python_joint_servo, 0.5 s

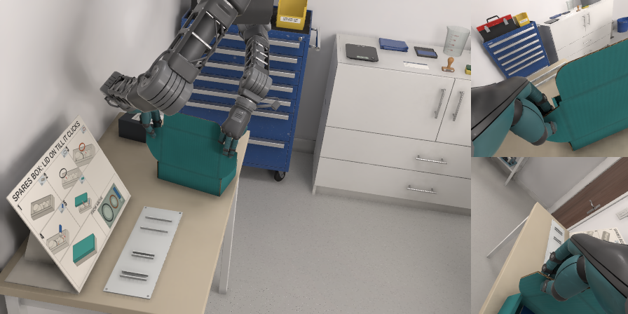R joints -36 2 -74 93 -63 -52 25, 5 183 171, 21 -12 -97, 53 85 1, 0, tips 16 40 124, 26 51 125, 9 52 124, -10 41 57. L joints 40 35 -92 100 84 -60 -60, 217 47 161, -22 14 -96, 52 85 0, 0, tips 16 -43 121, 23 -55 124, 7 -56 123, -10 -43 55. Torso joints 680. Base. Camera 351 1560 1017, -22 -83 -52, -97 21 9
right.servo_j([-0.632, 0.029, -1.294, 1.629, -1.098, -0.905, 0.441])
right.gripper.move(0.000)
right.move_thumb(0.016, 0.040, 0.124)
right.move_index(0.026, 0.051, 0.125)
right.move_middle(0.009, 0.052, 0.124)
right.move_ring(-0.010, 0.041, 0.057)
left.servo_j([0.705, 0.605, -1.604, 1.747, 1.474, -1.044, -1.048])
left.gripper.move(0.000)
left.move_thumb(0.016, -0.043, 0.121)
left.move_index(0.023, -0.055, 0.124)
left.move_middle(0.007, -0.056, 0.123)
left.move_ring(-0.010, -0.043, 0.055)
torso.move(0.680)
base.move(0.000, 0.000, 0.000)

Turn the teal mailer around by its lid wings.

right.servo_j([-0.589, 0.087, -1.310, 1.694, -0.931, -0.860, 0.232])
right.move_thumb(0.018, 0.067, 0.111)
right.move_index(0.020, 0.038, 0.118)
right.move_middle(0.005, 0.041, 0.118)
right.move_ring(-0.010, 0.041, 0.056)
left.servo_j([0.730, 0.542, -1.628, 1.704, 1.491, -1.130, -1.147])
left.move_thumb(0.018, -0.063, 0.111)
left.move_index(0.021, -0.045, 0.120)
left.move_middle(0.005, -0.046, 0.118)
left.move_ring(-0.010, -0.043, 0.056)
